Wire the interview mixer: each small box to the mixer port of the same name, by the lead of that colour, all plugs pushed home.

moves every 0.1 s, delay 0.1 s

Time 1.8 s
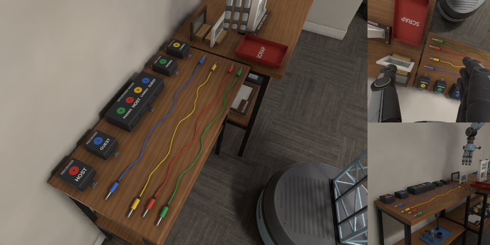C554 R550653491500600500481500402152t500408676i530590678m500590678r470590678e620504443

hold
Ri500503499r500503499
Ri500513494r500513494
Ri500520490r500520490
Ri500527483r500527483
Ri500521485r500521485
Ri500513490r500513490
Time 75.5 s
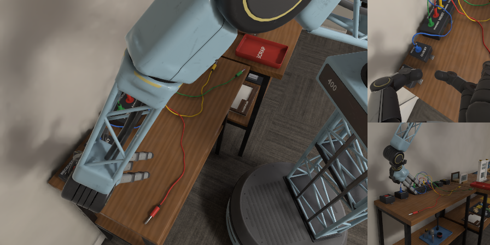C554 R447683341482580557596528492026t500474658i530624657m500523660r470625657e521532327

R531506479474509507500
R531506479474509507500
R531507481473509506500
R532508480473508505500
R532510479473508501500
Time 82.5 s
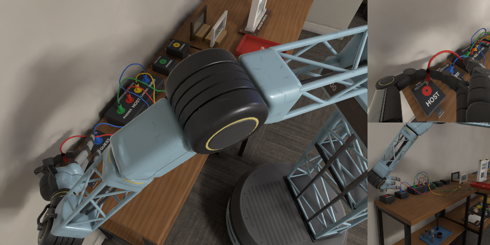C554 R411687347464535586592500538006t500483658i530593677m500512661r470593677e513579310

R501516496t500514492i500502499m500477485r500501499
R501510500t500513493m500479487
R500506501
hold
R500501500
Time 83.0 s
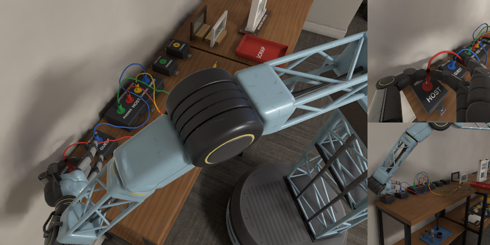C554 R411693346464534587592500538005t500483659i530594676m500512662r470594676e512585309

hold
hold
hold
R500501500
R501503500
R501504501
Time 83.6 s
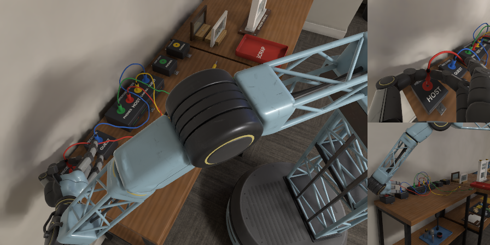C554 R411693346464534587592500539005t500483659i530595676m500512662r470594676e512585309

R500503501
R500502500
R500503500
R500504500
R500505500
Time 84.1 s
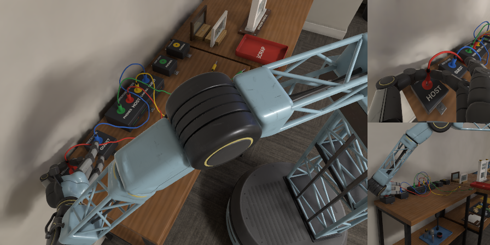C554 R411695346464534587592500539005t500483659i530595676m500512662r470594676e512587309

hold
hold
hold
R501502500e499501502
R500504500e499503503
R500504501e499503503
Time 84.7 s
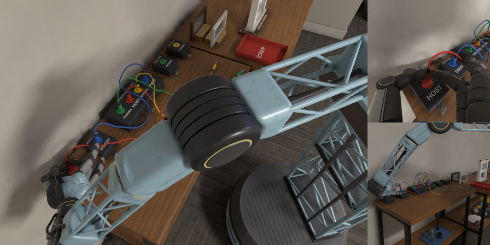C554 R411696346464534587592500538005t500483659i530595676m500512662r470594676e512589310

R500503500
Rt500515491m500475484
R501502499t500517489m500472480
R501503500t500520487m500469477
Rt500522485m500466473
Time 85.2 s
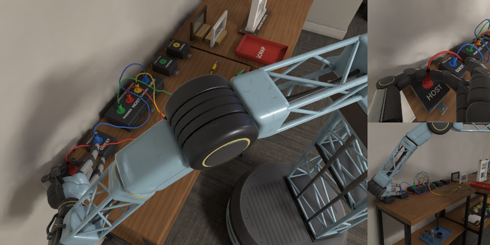C554 R411697346464534587592500539005t500483659i530595676m500512661r470594676e512589310

Rt500524483m500463470
Rt500525482m500462468
hold
hold
R500506499
R500510499
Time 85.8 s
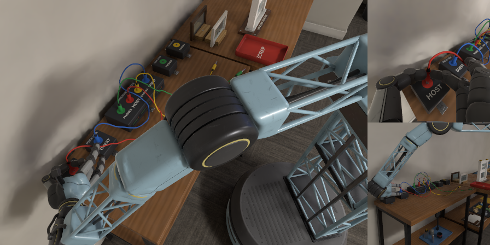C554 R411698346464534587592500539005t500484659i530595676m500512662r470594676e512590310

R500513500
R501514500
R500515500
R500512500
R501510500
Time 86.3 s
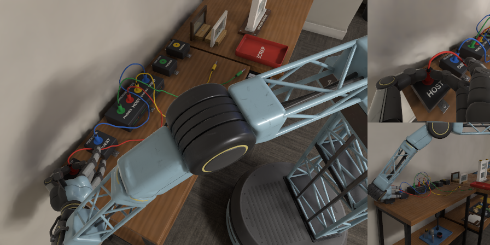C554 R411702346464534587592500538005t500484659i530595676m500513662r470594676e512595310

hold
hold
R501506500t500522484i500503499m500465471r500503499
R501502500t500510492i500514492m500481485r500513493
R501501500t500496498i500521488m500502496r500524485
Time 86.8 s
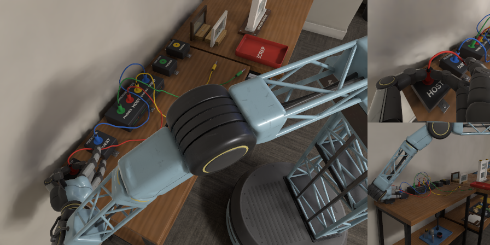C554 R411702346464534587592500539005t500484659i530599674m500512662r470599674e512594310

R501499499t500491500i500521487m500511499r500521487
R503491494t500490500i500518487m500513500r500514490
R505480488r500508494
R510467475499501500500t500497500m500503500r500506495
R516458465498503500500
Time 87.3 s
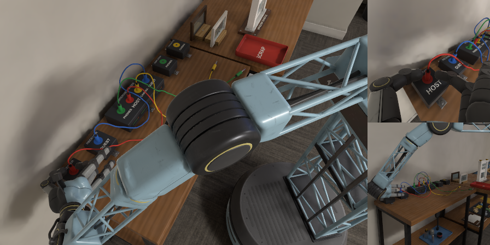C554 R413695341464535587592500539027t500474658i530624657m500524660r470622659e513586307

R528457469497505500500
R540462485496507500500e511446493
R548473510495508501500e508444505
R551484529495509501500
R552493541494510500500
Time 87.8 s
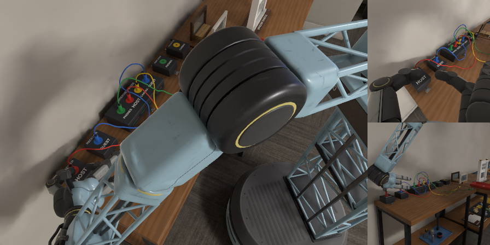C554 R434678338472541587596504529026t500474658i530625657m500524660r470624657e519559306

R551495544494511500500
R550496546493512500500
R550496546493512500500
R550496546493512500500
R550496546493512500500e503467532
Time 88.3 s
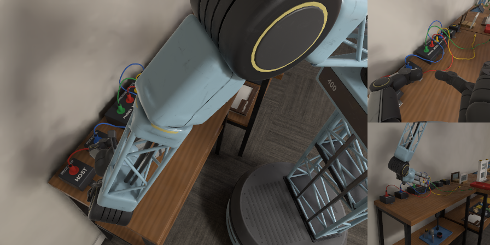C554 R459677361487551585599508511026t500474658i530625657m500524660r470624657e521539316

R550496546492512500500
R550496546492513500500
R551496546492513500500
R550497546492513500500
R550498547492513500500
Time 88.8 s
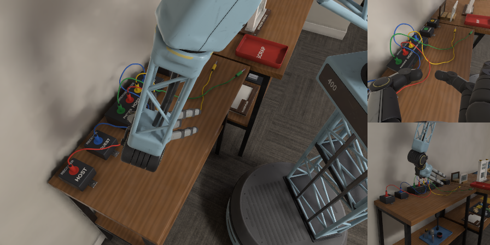C554 R487675386505563578599509487026t500474658i530625657m500524660r470624657e524524333

R549499547492513500500
R548500547491512500500
R547502548491512500500
R546505549492512501500
R544508549492512501500
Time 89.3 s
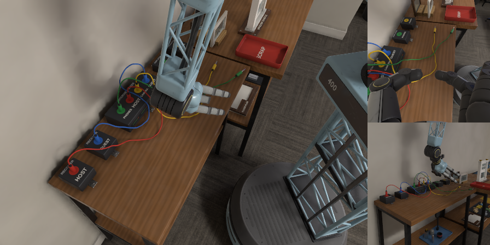C554 R509676408517573567594507468026t500474658i530625657m500524660r470624657e527514352

R543510549492512500500
R542511550492511500500
R542512552493511501500
R542512550493511501500
R542512550493510501500
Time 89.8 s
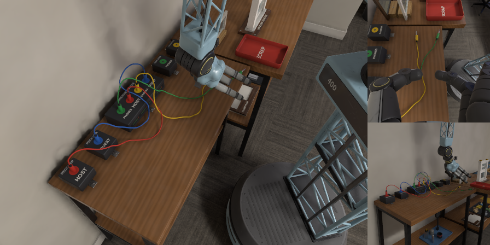C554 R531682434529581552586502449026t500474658i530625657m500524660r470624657e528514376

R542512550493509501500
R543513551493509500500
R542515550494509500500
R540521548494508501500
R536528543495507501500
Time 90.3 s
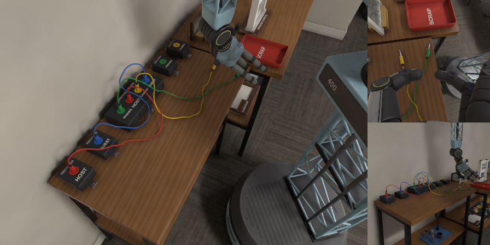C554 R552690460535586537577496436026t500474658i530625657m500524660r470624657e533518406

R528535532496507501500
R517539521497505501500
R507534509498503500500
R503525503
R500513500
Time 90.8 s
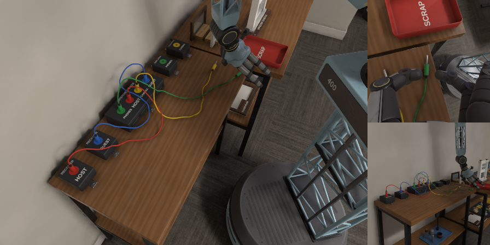C554 R560707470538588529571493430026t500474658i530625657m500524660r470624657e532534422

hold
hold
R500500500
hold
hold
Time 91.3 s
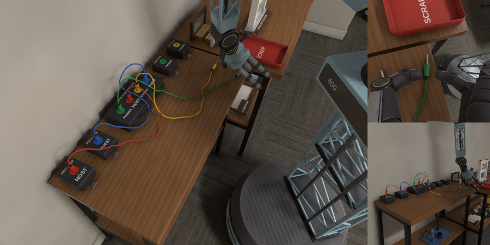C554 R560709470538588529571493430026t500474658i530625657m500524660r470624657e531535422

R500505500t500504500m500498500
R499511500t500507500m500495500
R499516500t500506500
R499516500m500495500
R501515500t500503500m500495500
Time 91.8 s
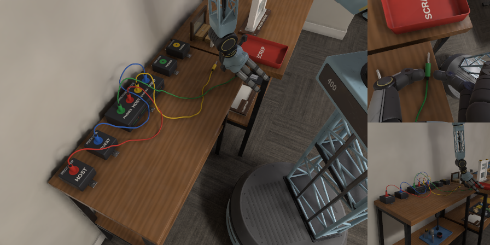C554 R560714470538588529571493430016t500480658i530625657m500519660r470624657e527541422

R500512500m500495500
R500507500t500503500m500495500
Rt500503500m500495500
Rt500498501m500499500
Rt500501499i500498501m500496497r500498502
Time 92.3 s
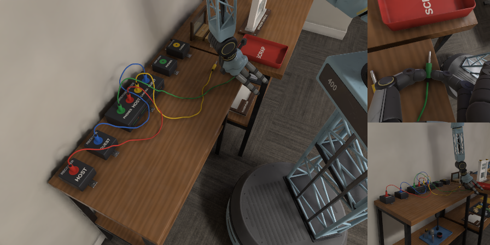C554 R560717470537588530571493430008t500482657i530625657m500514661r470624657e526544421

Rt500504498i500495505m500491495r500494505
Rt500506497i500491507m500489493r500493506
Ri500491507m500490494r500492506
Rt500507497i500492506m500489494r500492506
Ri500492505r500492506
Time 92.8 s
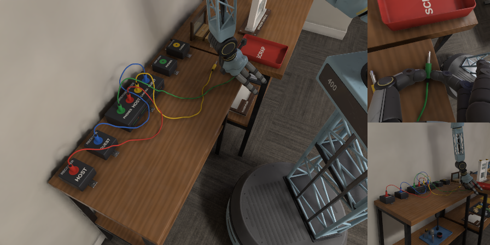C554 R560717470537588530571493430007t500483656i530613667m500513659r470615665e526544421

Ri500492505r500492505
R500500499t500509496i500494504m500485492r500492505
R498491499t500516491i500495503m500474483r500492505
R496478500500500502500t500522486m500466474r500492505
R493459501500500510500t500519488i500496502m500470478r500492504e512457480
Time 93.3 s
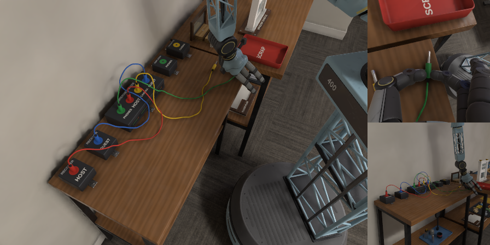C554 R559713470536588530571494430006t500483657i530603673m500513660r470603673e528540421

R492445501499499518500t500517490i500493503m500472481r500492504e513445465
R485442501499499524500t500514492i500492504m500477485r500492504e514446461
R479449503500500527500m500478486r500494503e514457468
R474461504499500528500t500516490i500496502m500474482r500497501e513470479
R468468506500499528500t500518488i500499500m500471479r500500499e513480492
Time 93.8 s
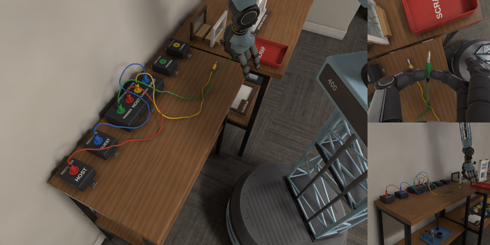C554 R549688471498596529568522430006t500483658i530595677m500513661r470592678e534517405

R465477506499499528500t500520487m500468476e510490504
R462483507499499528500t500522484m500465472r500502499e508498514
R461490507497500527500t500523483m500464470
R460492508494500525500
R460494509487500521500e518506537
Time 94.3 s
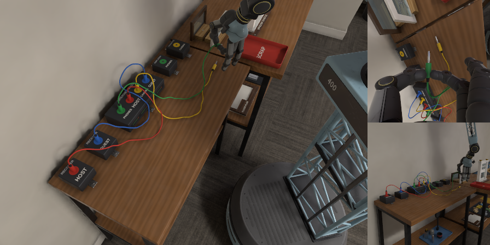C554 R528679474455586524552547429006t500483658i530594676m500513661r470594676e540515412

R460495509481499517500e522506540
R459495509477498515500e524509542
R459495510476498514500
R457498510475498514500
R453502509475499514500
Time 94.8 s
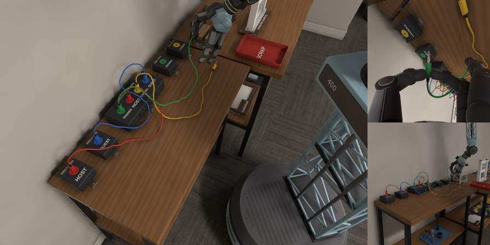C554 R506675477433574492542529414006t500483658i530594676m500513661r470594676e549520431

R450510509475499514500
R448517508476499515500
R452526506479499513500t500524483m500463469
R458532504483499511500
R469530502489500507500
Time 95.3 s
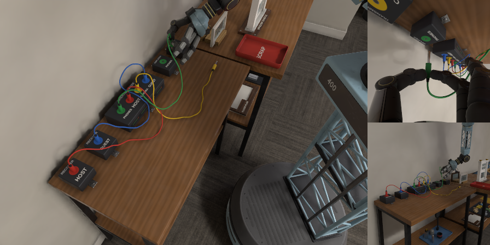C554 R482684480421550466541502409006t500484658i530594676m500513661r470594676e548547449

R479524501
R488514500
hold
Rm500463470
Rt500521486i500497501m500467475r500497501
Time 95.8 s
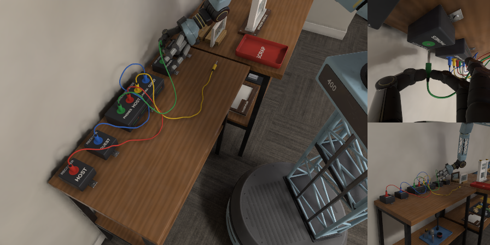C554 R476690480419547464540500408006t500484658i530594676m500513661r470594676e546555452

Rt500518489i500493503m500471480r500492503
Rt500515491i500493503m500475484
Rt500513493i500497501m500479487r500498501
R500500500i500502499r500503499
Ri500504498r500505498
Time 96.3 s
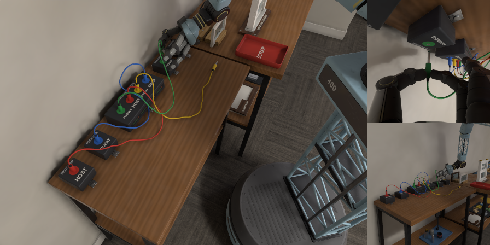C554 R476690480419547464540500408006t500484659i530589679m500513662r470589679e546555452

hold
Ri500503499r500503499
hold
hold
hold
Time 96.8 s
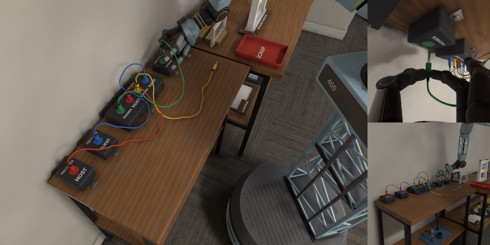C554 R476690480419547464540500408006t500484659i530593677m500513662r470593677e546555452

R500500500i500501499r500501499
R500504500500500501500
R501508501501500502500
R501509501
R500506501
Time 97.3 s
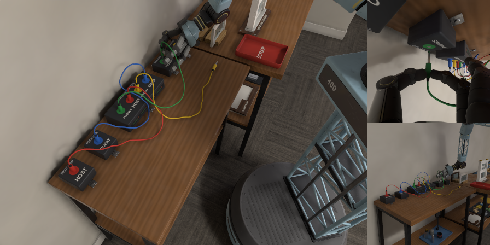C554 R476693480418546465540501408006t500484659i530594676m500513662r470594676e546558453

R500504500
R500504500
R500504500
R500504500
R500504499
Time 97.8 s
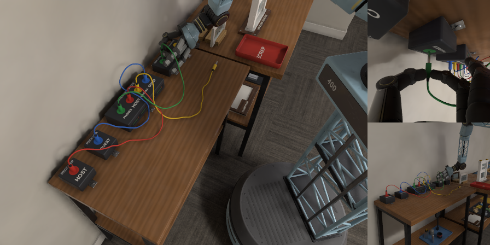C554 R476695480418546465540501408006t500484659i530594676m500513662r470594676e546560454

R500504500
R500503500
hold
hold
hold
R500502500
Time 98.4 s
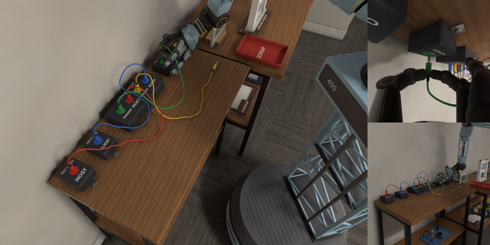C554 R476696480418546465540501408006t500484659i530594676m500513662r470594676e546561454

R500504500
hold
R500502500
Rt500515490m500475483
Rt500518488m500472480
Rt500520487m500469477
R500502499t500522485m500466473
Rt500524483m500463470
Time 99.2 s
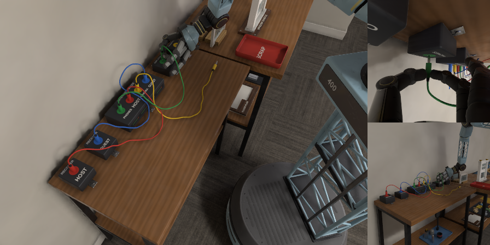C554 R476697480418546465540501408006t500484659i530594676m500513662r470594676e546562454

Rt500525482m500462468
R500500500
hold
R500501500t500524483i500498501m500463470r500498501
R500505500t500521486i500493503m500467475r500493503
R500509500t500518489i500492503m500471480r500492503
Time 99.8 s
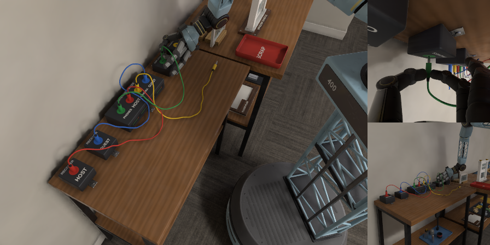C554 R476698480418546465540501408005t500484659i530593676m500513662r470593676e546563454

R500512500t500517489i500496502m500473481r500496502
R500513500t500519487i500502500m500470478r500502500
R500514499t500521485i500505498m500467474r500505498
R499512499t500523483i500504498m500464471r500504498
Rt500525481i500503498m500461467r500503498
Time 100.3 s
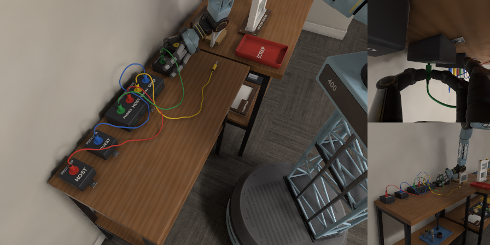C554 R476703481418545465540501408005t500484659i530591678m500513662r470591678e545567455

Ri500502499r500502499
hold
Ri500501500r500501500
hold
R499502499
R499505499
R499507499
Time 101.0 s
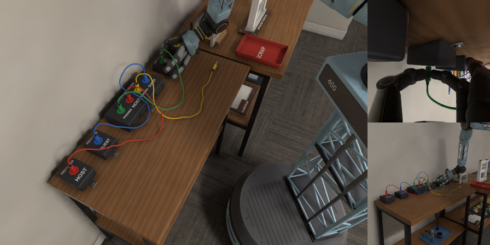C554 R476704481418546465540501408005t500484659i530594676m500513662r470594676e545568456

R499509499
R499509499
R499510499
hold
hold
R500504499t500514491m500477486
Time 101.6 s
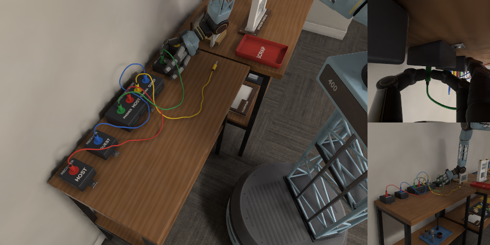C554 R476704481418545465540502408005t500484659i530594676m500513662r470594676e545569456

R500500499t500501500m500499500
R500499499t500499500m500501500
R500498499
R500492500t500499500
R500486500t500498500m500502500e503488500
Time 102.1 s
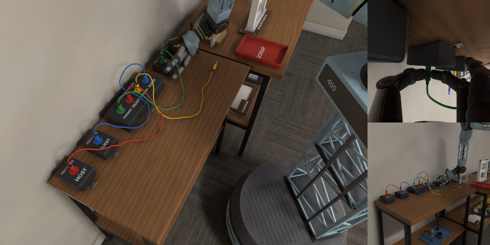C554 R476704481418546465540501408007t500483659i530594676m500513662r470594676e545567455

R497483499t500494500i500502499m500505500r500502499e502485498
R494485497t500495499i500515492m500506499r500515492e500486496
R494492497t500498499i500517491m500504499r500517491
Ri500516490m500501499r500516490
Rt500501499i500515489r500516488
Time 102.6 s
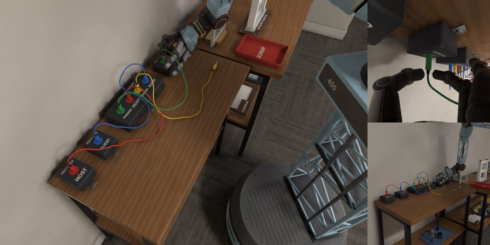C554 R474697480418546465540501408017t500478659i530608669m500519661r470608669e546562454

Ri500513491r500514490
Ri500510493r500513490
Ri500505496r500508493
Rr500505495
Ri500501499
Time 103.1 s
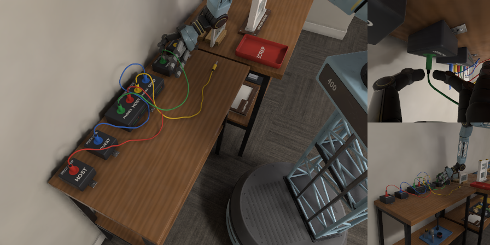C554 R475697480418546465540501408016t500479658i530622659m500519661r470626656e546562454

Ri500503497
hold
hold
Rr500502497
Rt500503500i500503497m500496499r500499500
R500500499t500505500m500494499r500499501
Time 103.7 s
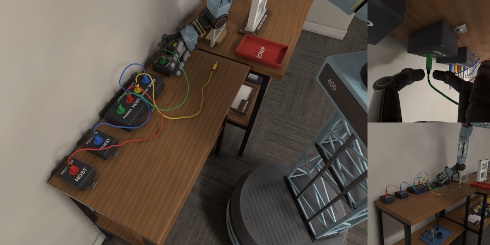C554 R475697480418546465540501408016t500479658i530622659m500519661r470625656e546562454

hold
Rt500504500i500503497m500495500
R500500500t500504500m500495500r500502498
R500501500t500504500m500495500
R500503500t500499500m500499500
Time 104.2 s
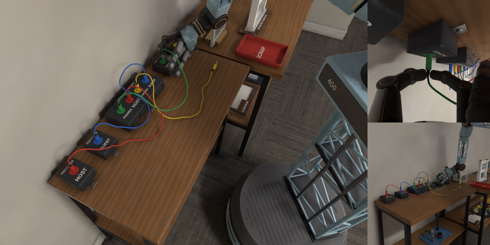C554 R475697480418546465540501408003t500485658i530621660m500511660r470623659e546562454

R500505499t500508495i500502498m500487492r500501499
R500508499t500516489i500499501m500474482r500498502
R500511499t500524483i500495504m500465471r500494505
R501512499t500523484i500493505m500466472r500492506
Ri500492506m500466473r500492506
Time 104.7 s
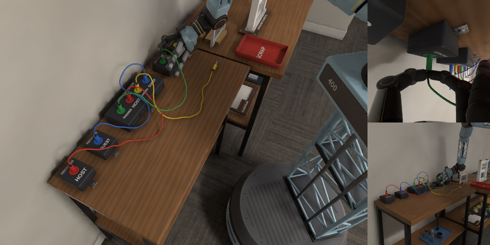C554 R474698480418545465540503408000t500486656i530617664m500509658r470617664e545563454

Ri500492505m500467474r500494504
Rt500521486i500492505r500498501
Ri500493504
Ri500493504r500503498
R503513500i500493504
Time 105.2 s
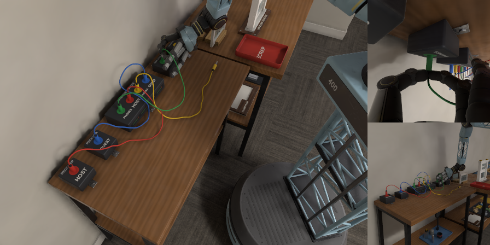C554 R474698480418545465540503409000t500487656i530604672m500509658r470604673e545563454

R503514500
R503516500
R503517500
R503519500
hold
R503519500498500498500
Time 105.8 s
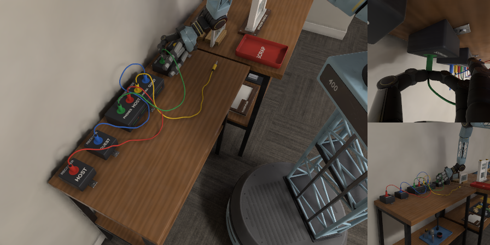C554 R474698480418545465540503409000t500487656i530599675m500509658r470605672e545564454

hold
hold
R503520500
R504522500
R504524500
R504525500
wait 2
R503518500
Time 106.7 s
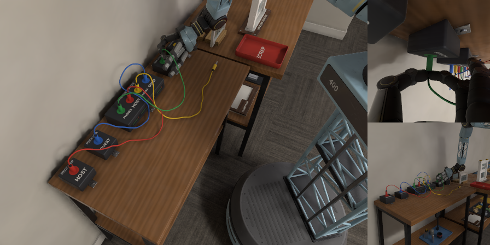C554 R473698480418545465541504409000t500487655i530599675m500509657r470606672e545564454

R503510500
R502505500
R502501500
R501499500
R500498500
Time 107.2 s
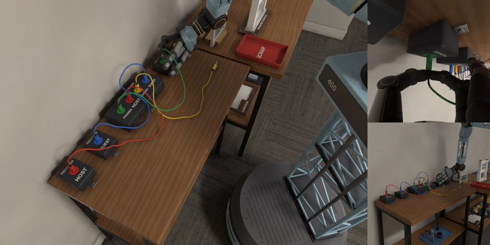C554 R474698480418546465540501408000t500487656i530599675m500509658r470606672e545562454

hold
R500498500
hold
hold
Rt500518488i500498501m500471478r500502499
Rt500516490m500474482
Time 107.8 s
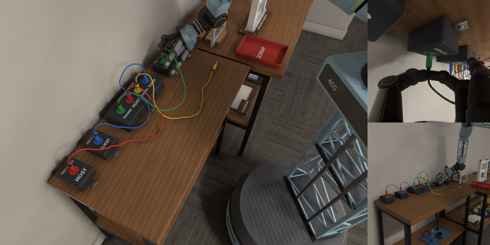C554 R474696480418545464540501409000t500489656i530599675m500507658r470606672e545562454

Rt500514492i500499500m500477485r500503498
Rt500512493i500502499m500479487r500504497
Rt500511494i500505497m500482490r500505497
Rt500508495i500507496m500486492r500505497
Rt500507496i500508495m500489494r500504497
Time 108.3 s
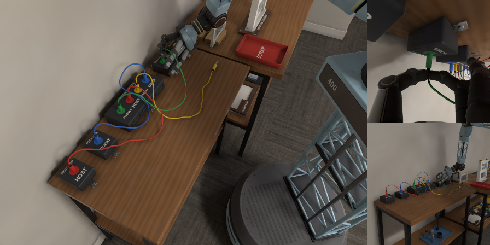C554 R474696480418546465540501409000t500488657i530602673m500507659r470612668e545562454

R499502499t500505497i500507495m500491495r500503497
R500501499t500498499i500512492m500501498r500507494
R500500499t500491501i500514490m500510501r500510491
Rt500490501i500512491m500512501r500510492
R502493501t500490501i500509493m500512501r500509493
